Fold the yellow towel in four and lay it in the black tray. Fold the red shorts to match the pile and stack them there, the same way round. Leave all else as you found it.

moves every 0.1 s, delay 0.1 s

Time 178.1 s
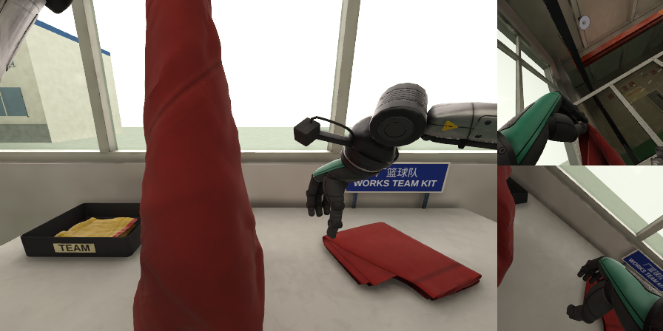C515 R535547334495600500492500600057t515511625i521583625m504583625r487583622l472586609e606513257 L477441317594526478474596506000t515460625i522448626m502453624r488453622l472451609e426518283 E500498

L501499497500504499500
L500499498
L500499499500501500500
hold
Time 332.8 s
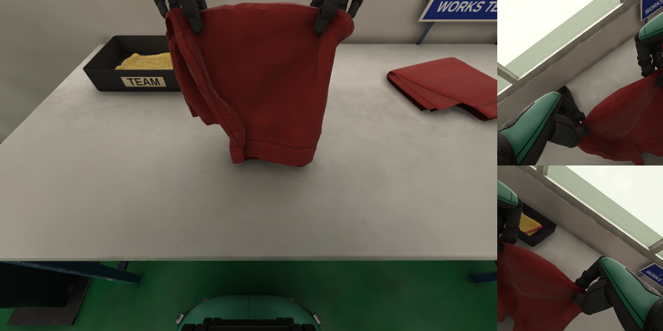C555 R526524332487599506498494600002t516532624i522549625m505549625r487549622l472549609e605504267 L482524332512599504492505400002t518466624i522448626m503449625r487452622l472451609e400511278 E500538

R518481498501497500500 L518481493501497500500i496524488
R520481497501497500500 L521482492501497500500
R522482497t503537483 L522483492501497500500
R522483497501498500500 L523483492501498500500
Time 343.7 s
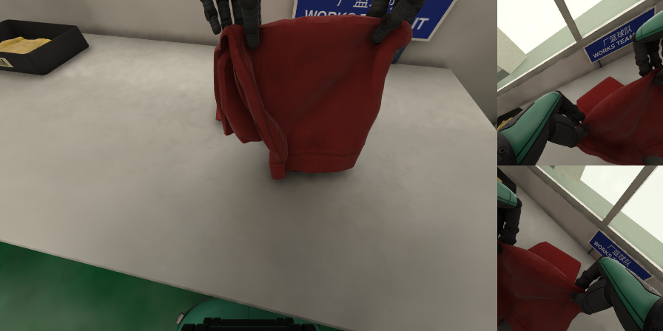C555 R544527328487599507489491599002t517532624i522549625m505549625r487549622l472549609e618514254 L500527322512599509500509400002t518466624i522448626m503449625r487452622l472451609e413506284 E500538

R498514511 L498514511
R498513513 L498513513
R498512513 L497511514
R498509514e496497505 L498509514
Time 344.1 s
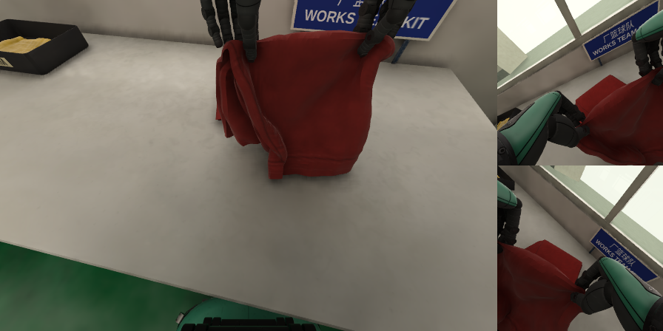C555 R544533332487599507489491599002t517532624i522549625m505549625r487549622l472549609e617515255 L500533327512599508500508400002t518466624i522448626m503449625r487452622l472451609e412508284 E500538

R498507514e496497506 L498508514
R498506514500500500500 L498506515
R498505515 L498505515
R498504517 L498505516
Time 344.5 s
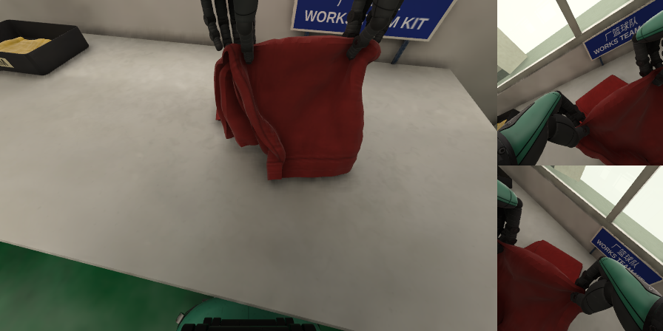C555 R543536338487599507489492599002t517532624i522549625m505549625r487549622l472549609e616515258 L499536334512599508500508400002t518466624i522448626m503449625r487452622l472451609e412510285 E500538

R498504517500500500500 L498504517
R498504517 L497503518
R498503517499500500500 L497503517
R498503518 L498504517499499499500
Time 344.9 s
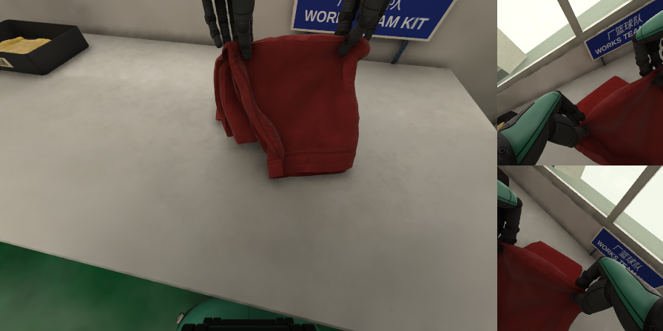C555 R542538345487599506489492599002t517532624i522549625m505549625r487548622l472549609e613515262 L498538341512599508500508400002t518466624i522448626m503449625r487452622l472451609e413512286 E500538

R498504517 L498504517
R498505517 L498505517
R498506516500500500500 L498505516500500500500
R498506515499500500500 L498506515
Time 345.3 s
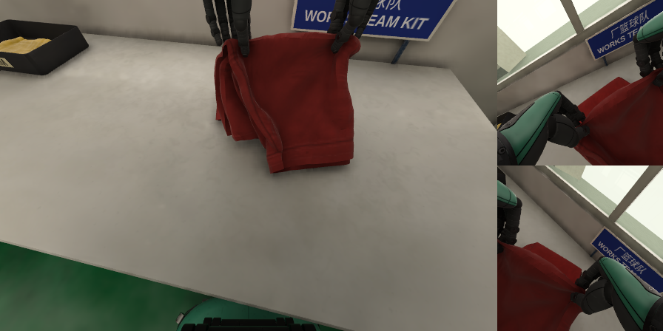C555 R541541353487599505488493599002t517532624i522549625m505549625r487548622l472549609e609515268 L497541348513599507501507400002t518466624i522448626m503449625r487452622l472451609e415515288 E500538

R498507515 L498507515499500500500e504501502
R498508515499501500500 L498508515
R498509514498501500500 L498508514499500500500
R498509514 L498510514498500500500
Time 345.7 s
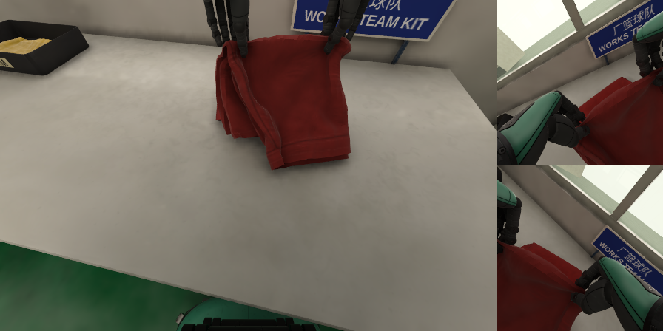C555 R541544359487599503489495599002t517532624i522549625m505549625r487548622l472549609e606516271 L497543354513599505501505400002t518466624i522448626m503449625r487452622l472451609e416515288 E500538

R498509514499500499500 L498510514
R498510514499500499500 L498510514499500500500
R498510514499500500500 L498510514499500500500
R498510514499500500500 L498509514499500500500
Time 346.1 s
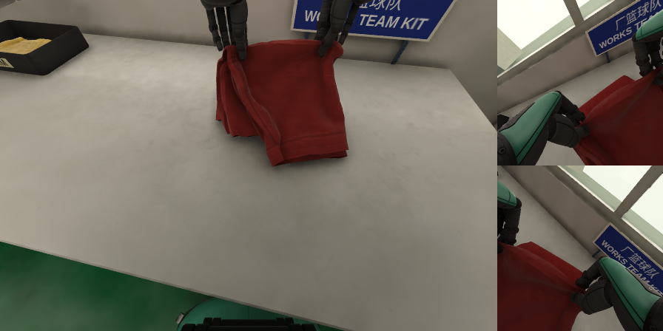C555 R540548365488599501489498599002t517532624i522549625m505549625r487548622l472549609e603517275 L496548360512599503500503400002t518466625i522448626m503449625r487452622l472451609e418518290 E500538

R499510514499500500500 L498510514499500500500
R498510514499500500500 L498510514499500500500
R498510514499500500500 L498510514498500500500
R498510513499500500500 L498509514
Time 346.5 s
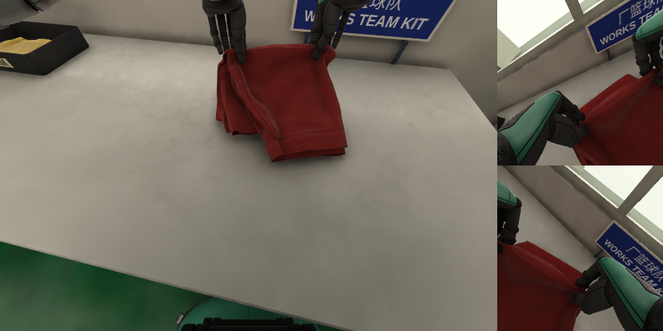C555 R539552371488599499489499599002t517532624i522549625m505549625r487548622l472549609e599519278 L496552366512599501500501400002t518466625i522448626m503449625r487452622l472451609e421520291 E500538

R499510513499500500500 L498510513499499500500
R499511513498500499500 L498510513499499500500
R498510514 L498510513499500500500e508501503
R498510513499500500500e487501509 L498510513499500500500
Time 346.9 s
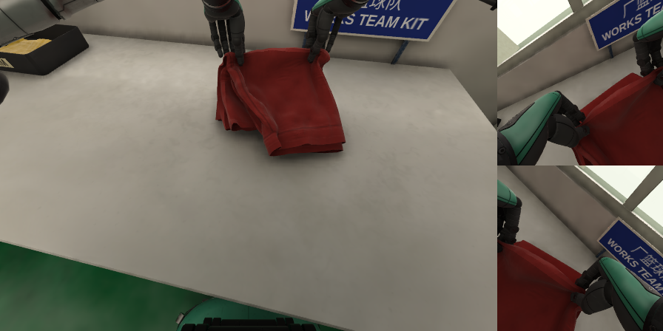C555 R539557376489599497489502599002t517532624i522549625m505549625r487548622l472549609e594520282 L495557371512599498501498400002t518466625i522448626m503449625r487452622l472451609e424522292 E500538

R498510512499500500500 L498510512499500500500
R499508510 L499508510499500500500
R499507507 L499506507499500500500
R499504505 L499504505
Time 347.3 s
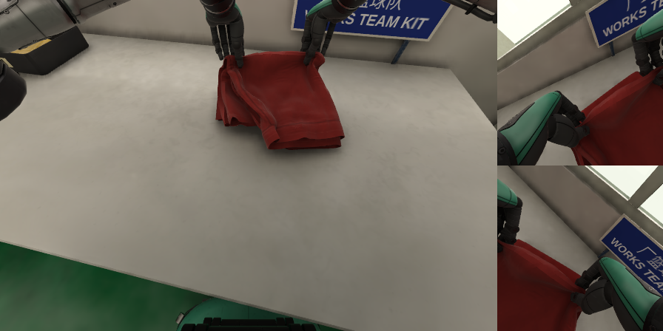C555 R538561381489599495489504599002t517532624i522549625m505549625r487548622l472549609e589521285 L494561376512599496500496400002t518466625i522448626m503449625r487452622l472451609e428523293 E500538

R500501503500500500500
L500500501
hold
hold
hold
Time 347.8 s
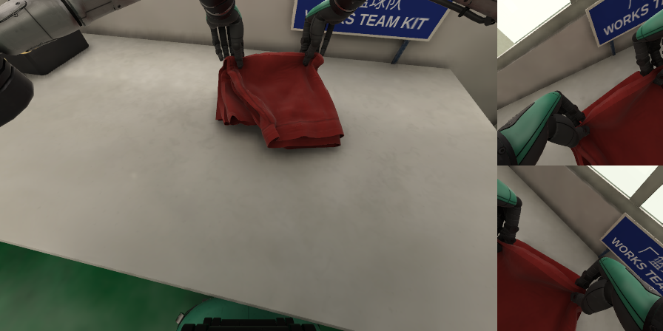C555 R538562382489599495489504599002t517532624i522549625m505549625r487548622l472549609e588522286 L494562377512599496500496400002t518466625i522448626m503449625r487452622l472451609e429524294 E500538

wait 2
R499500501499500500500 L500500501
R499502502 L499502502
R499504504 L499504504
R500506506 L499505506
R499507508 L499506507499500500500
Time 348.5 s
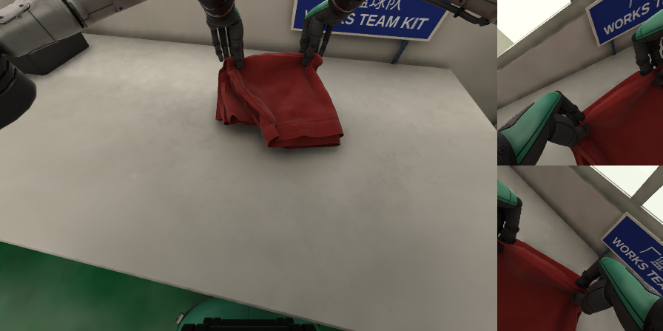C555 R538562383489599494489505599002t517532624i522549625m505549625r487548622l472549609e586522287 L494563378512599496500496400002t518466625i522448626m503449625r487452622l472451609e429524294 E500538

R499508509 L499507508
R499508509499500500500 L499508509
R499507508 L499508509
R499507508 L498508509
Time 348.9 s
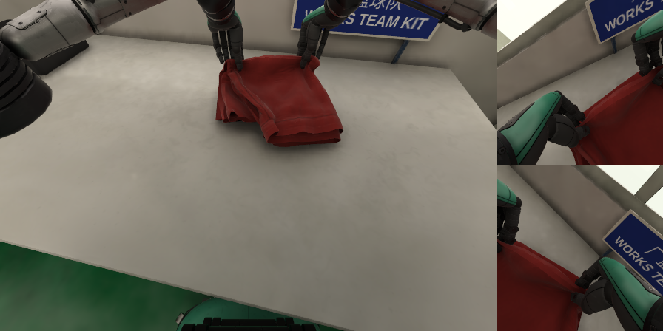C555 R538566386489599493489505599002t517532624i522549625m505549625r487548622l472549609e582524288 L494566381512599495500495400002t518466625i522448626m503449625r487452622l472451609e432526295 E500538

R498508509 L498507509499500500500
R499508509 L499507509
R499508509499500500500 L499508509
R499507508 L499508508
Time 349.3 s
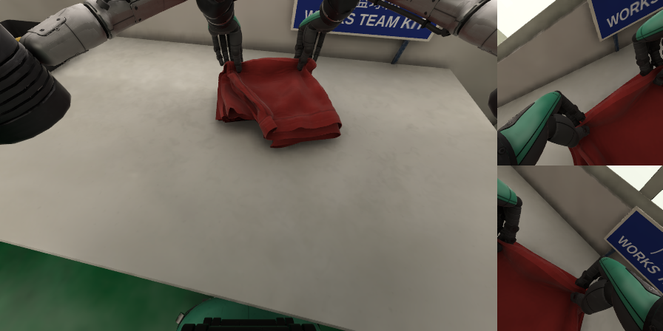C555 R537569390489599493489506599002t517532624i522549625m505549625r487548622l472549609e578525290 L493569385512599494500494400002t518466625i522448626m503449625r487452622l472451609e436527295 E500538

R498507507 L498506507
R499505506 L499504505
R500503504 L499502504500499500500
L500501502
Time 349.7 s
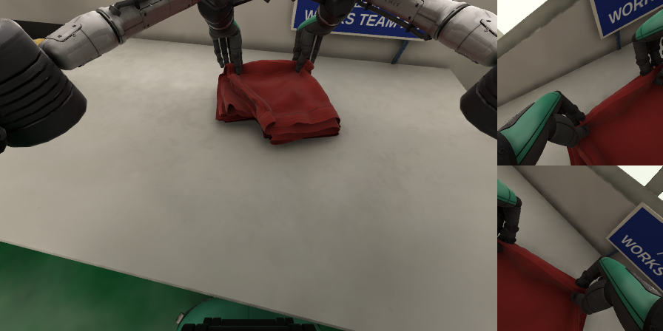C555 R537572393488599492489507599002t517532624i522549625m505549625r487548622l472549609e572527292 L493572388512599494500494400002t518466625i522448626m503449625r487452622l472451609e440529295 E500538

hold
hold
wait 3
R501500501
hold
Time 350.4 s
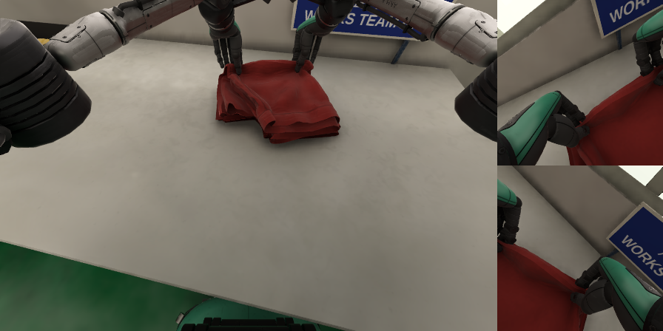C555 R537572393489599492489507599002t517532624i522549625m505549625r487548622l472549609e571527292 L493572388512599493501493400002t518466625i522448626m503449625r487452622l472451609e441529296 E500538

hold
hold
R500500501t502536484r500499500 L500499501t502464484i496523489
R500499503t501525490i498490495m499498497r500506501l498506501 L500499503t500476490i498513494m501501498r500494500l499494501
R499499503501500500500t499504498i500510500m498515501r500514501l498516501 L500498503501500500500t498499498i499492500m501489499r500484501l498484501
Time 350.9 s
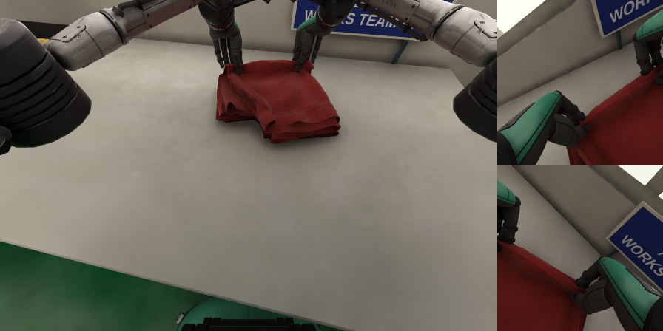C555 R537572393489599492489507599002t517532624i522549625m505549625r487548622l472549609e571527293 L493572388512599493501493400002t518466625i522448626m503449625r487452622l472451609e441529296 E500538

R499498503t498487500i500521501m499527502r500521500l499524501 L499498503t497515500i499480500m501477500r500476500l499477500
R500498502t498482500i500524499m500523500r500522499l502522499 L499498502501500500500t497519500i499480499m500479500r500482500l500482500
R500497502501500500500t498481501i500520499r501514499 L500498502t498519500i499481498m500484500r501492498
R500498502t499491500i500509499r501508499l502507499 L500498501501500500500t499508500i499492499m500495500r501494499l502493499
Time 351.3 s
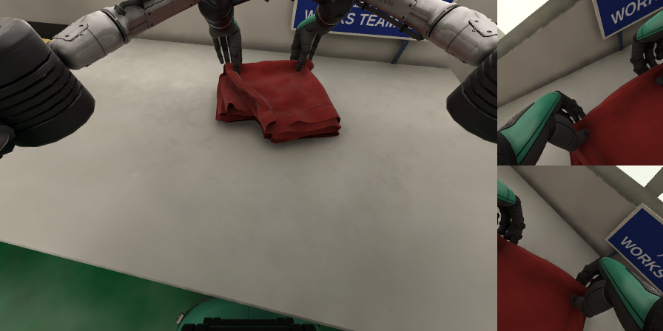C555 R537572395489599493489506599030t515525624i521567626m504572627r487568622l471571611e569527293 L493572390512599494501494400029t515475624i521432626m504430625r487430623l471430610e442529296 E500538

R500497501501500500500t500498500i500502500m500501500 L500497501t500501500i500497500
R499497501m500499500r500501500 L500497501r500496500l501496499
R500496501501500500500t500501500i500499500 L500496501501500500500i500501500
R500497501t500501500i500499500 L500496501i500501500
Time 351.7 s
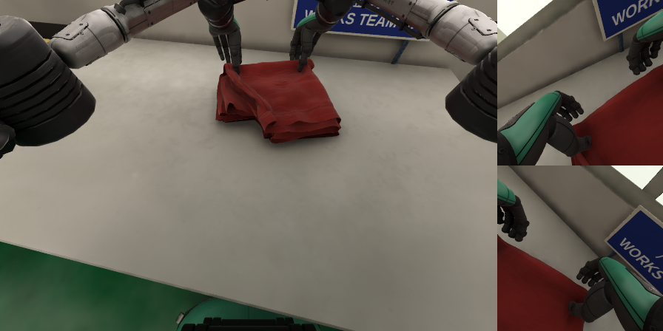C555 R537571395489599494489505599044t515517624i521576625m504576625r488576621l473578610e569527293 L493571390513599495501495400043t515483624i521424625m504425625r488425622l473423609e442528296 E500538

R500496501t500501500 L500496501
R499496500501500500500 L500496500
R500495500 L500496500501501500500
R501495500 L500495500
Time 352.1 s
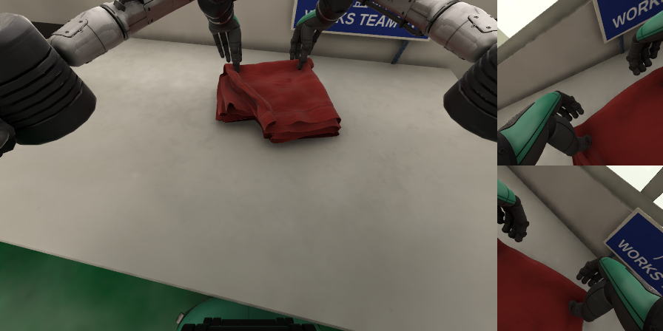C555 R537570396489599495489504599042t515518624i521575625m504575625r488576621l473578610e568526293 L493569391512599496501496400042t515482624i521425625m504425625r488425622l473422609e443528295 E500538

R500492500501500500500 L500493499501500500500
R499489499 L500488499
R500485499502500500500 L500485499502500500500
R500482499502500501500 L500482499502500500500
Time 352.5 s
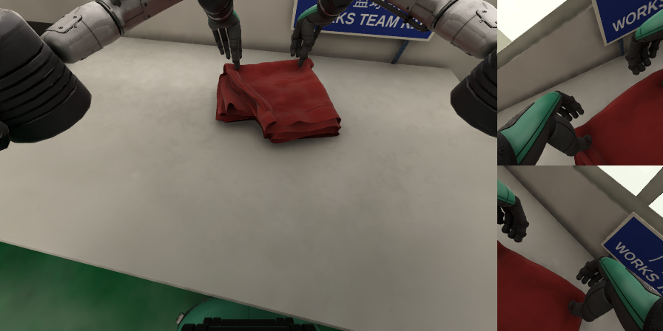C555 R537567396489599496489503599042t515518624i521575625m504575625r488576621l473578610e569525293 L493567391512599497500497400042t515482624i521425625m504425625r488425622l473422609e442527295 E500538

R501480499502500501500 L499480499503500500500
R500480498502500500500 L500479498
R500480496502500500500 L500481497502500500500e494489498
R500481494503500500500 L501481494502500500500
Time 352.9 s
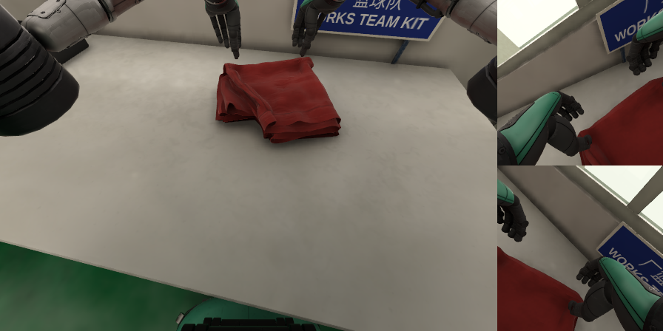C555 R537559396488599499489500599042t515518624i521575625m504575625r488576621l473578610e571522292 L493559391512599501500501400042t515482624i521425625m504425625r488425622l473422609e440524295 E500538

R502481491 L501481491503500500500
R502481488502500501500 L502481488
R501481487502500501500 L501482487502500500500
R502484487502500500500 L501484487502500500500
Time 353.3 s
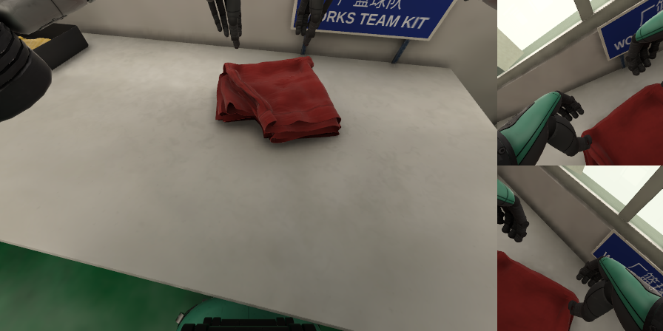C555 R537551392488599502489496599042t515518624i521575625m504575625r488576621l473578610e577519290 L493551387513599504500504400042t515482624i521425625m504425625r488425622l473422609e436520294 E500538

R501486488502500500500 L501487487502500500500
R501491489 L501490490
R501493492 L501493493501500500500
R501496496 L501496496
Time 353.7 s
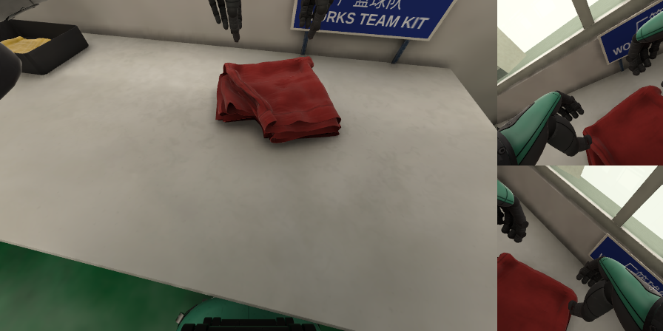C555 R538546388488599505489493599042t515518624i521575625m504575625r488576621l473578610e584517287 L493546383512599507501507400042t515482624i521425625m504425625r488425622l473422609e431518293 E500538

hold
hold
R500500500501500500500
hold
